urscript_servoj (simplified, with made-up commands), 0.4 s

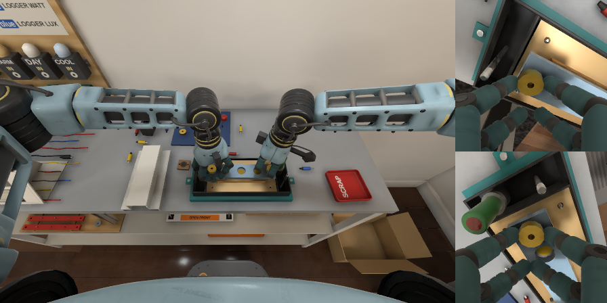R joints 103 43 -114 119 -90 67 100, 406 -113 888, 4 9 -99, -90 43 0, 21, tips 19 -18 131, 19 19 132, -19 6 127, -19 -7 128. L joints 90 28 -100 109 -87 79 17, 382 37 888, -9 -5 -99, 46 -89 0, 22, tips 18 19 131, 19 -20 131, -19 -11 129, -19 11 129. Torso joints 674. Base. Head 0 55. Camera 126 -1 1363, 57 0 -82, 0 -100 0
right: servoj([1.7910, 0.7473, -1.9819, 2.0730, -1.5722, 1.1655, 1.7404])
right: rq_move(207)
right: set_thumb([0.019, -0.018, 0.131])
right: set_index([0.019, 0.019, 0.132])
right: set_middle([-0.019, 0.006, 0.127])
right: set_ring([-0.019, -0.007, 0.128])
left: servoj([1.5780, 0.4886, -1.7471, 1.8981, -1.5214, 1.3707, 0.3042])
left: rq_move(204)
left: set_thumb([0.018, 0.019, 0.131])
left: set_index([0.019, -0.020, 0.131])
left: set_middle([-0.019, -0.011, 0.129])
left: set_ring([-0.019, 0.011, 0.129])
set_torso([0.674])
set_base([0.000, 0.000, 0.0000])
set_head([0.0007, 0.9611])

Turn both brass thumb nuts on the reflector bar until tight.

right: servoj([1.7671, 0.7591, -1.9460, 2.0653, -1.4894, 1.2159, 0.7952])
right: rq_move(191)
right: set_thumb([0.019, -0.021, 0.131])
right: set_index([0.019, 0.022, 0.132])
right: set_middle([-0.019, 0.010, 0.127])
right: set_ring([-0.019, -0.011, 0.128])
left: servoj([1.5778, 0.5071, -1.7371, 1.9249, -1.5905, 1.3102, 1.2151])
left: rq_move(185)
left: set_thumb([0.018, 0.023, 0.131])
left: set_index([0.019, -0.024, 0.131])
left: set_middle([-0.019, -0.016, 0.129])
left: set_ring([-0.019, 0.015, 0.129])
set_base([0.000, 0.000, -0.0002])
